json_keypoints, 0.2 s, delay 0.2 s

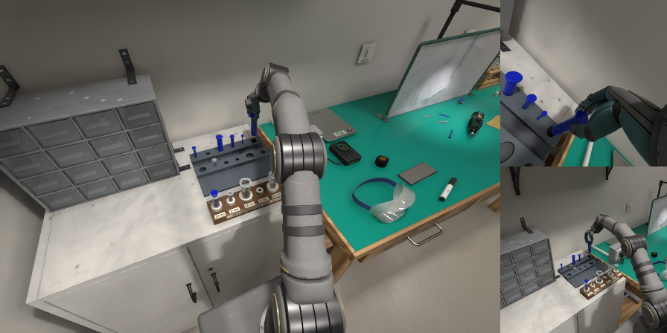R 650 -174 132, 1 0 -100, 100 -1 1, 18, tips 13 24 104, 20 53 105, 5 54 105. Base. Head -24 46. Camera 14 125 602, 63 -28 -72, -41 -91 0
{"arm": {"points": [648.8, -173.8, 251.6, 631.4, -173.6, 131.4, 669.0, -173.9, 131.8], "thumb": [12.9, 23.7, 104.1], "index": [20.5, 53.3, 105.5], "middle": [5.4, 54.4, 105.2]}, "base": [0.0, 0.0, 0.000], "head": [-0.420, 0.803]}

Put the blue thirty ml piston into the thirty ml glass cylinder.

{"arm": {"points": [575.5, -132.0, 316.6, 566.5, -132.4, 196.4, 588.8, -132.7, 196.8], "thumb": [13.4, 30.2, 102.5], "index": [19.3, 48.3, 104.4], "middle": [5.4, 49.3, 104.2]}}
